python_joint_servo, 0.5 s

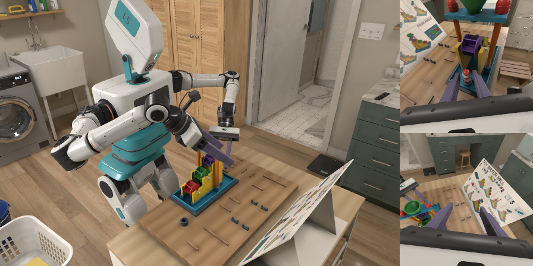R joints 101 47 -71 82 -74 74 -14, 602 -168 329, 43 56 -70, 80 -60 0, 80. L joints 79 57 -90 121 -97 35 -3, 455 43 92, 30 -71 -64, -92 -40 1, 38. Torso joints 323. Camera 987 -792 832, -52 69 -51, 81 59 -3
right.servo_j([1.770, 0.829, -1.240, 1.435, -1.294, 1.295, -0.252])
right.gripper.move(0.080)
left.servo_j([1.383, 0.988, -1.565, 2.119, -1.693, 0.617, -0.048])
left.gripper.move(0.038)
torso.move(0.323)

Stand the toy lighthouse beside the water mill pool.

left.servo_j([1.365, 1.254, -1.507, 2.221, -1.437, 0.648, -0.326])
left.gripper.move(0.078)
